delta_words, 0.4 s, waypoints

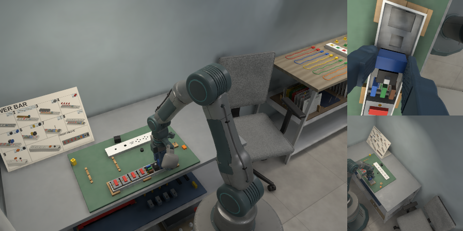R -39 1005 848, 5 100 -8, 51 -10 -86, 38. Base. Camera 1862, 1 64 77, 100 -1 0

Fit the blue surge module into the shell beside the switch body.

R down 11 close 10 B500500500
